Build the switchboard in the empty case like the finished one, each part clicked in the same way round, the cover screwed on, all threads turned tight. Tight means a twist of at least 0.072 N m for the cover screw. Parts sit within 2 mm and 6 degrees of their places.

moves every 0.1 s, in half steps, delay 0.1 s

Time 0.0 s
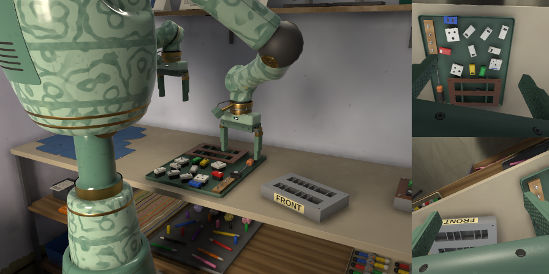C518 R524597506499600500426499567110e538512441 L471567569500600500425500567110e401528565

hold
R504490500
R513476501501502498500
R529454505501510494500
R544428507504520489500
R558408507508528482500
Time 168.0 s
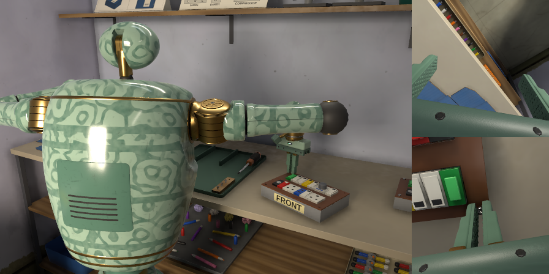C518 R577635557500600499445501584008e583564487 L374619593500600500402500481110e319572547

R501500503503610499500
R501500503500610500500
R501500503500610500500
R501500503500604500500e502492501
R502500501501572498500
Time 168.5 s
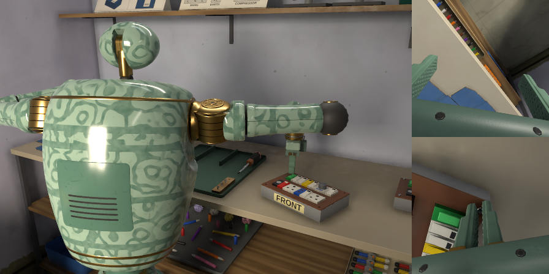C518 R577635557499600500543501590008e583564487 L374619593500600500402500481110e319572547

R500500500501538498500
R500500500500522500500
R500500500500518500500
R500500500500518500500
R497502501500518500500
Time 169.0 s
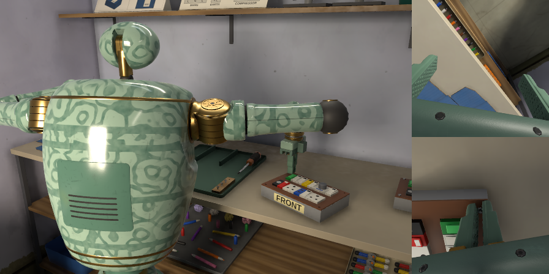C518 R577635557500600500565500576008e583563487 L374619593500600500402500481110e319572547

R496502503500516500500e499476511 Le498500499
R497502501502514501500e498462512 Le498500499
R500502500502510501500
hold
hold
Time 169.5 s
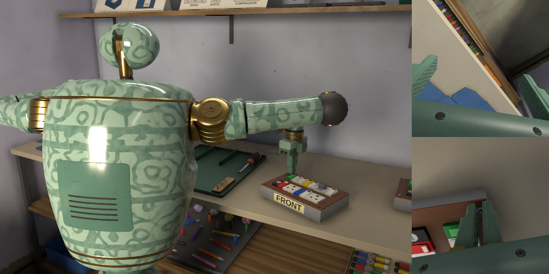C518 R577635557500600500573500568008e583558488 L374619593500600500402500481110e319572547

R500500500500500500500
hold
hold
hold
R500500500500500500500
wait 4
R500500500500468500510
R500500500500434500505e501520494 Le500498500
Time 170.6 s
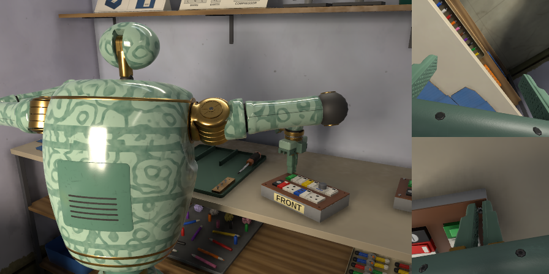C518 R577635557500600500567500575018e583559488 L374619593500600500402500481110e319572547

R500500500500410500500
R501500498500396500500e498520495
R500498500502388501500
R501500498500388500500
R501498498500388500500
